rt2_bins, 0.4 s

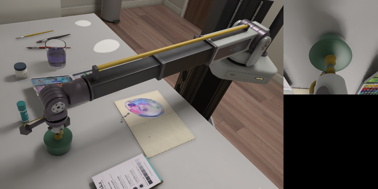R 588 -805 894, 0 0 -100, -66 -76 0, 0. Camera 1047 -648 1583, -72 14 -68, 2 98 18

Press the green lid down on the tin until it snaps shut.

0 128 128 127 128 128 128 0
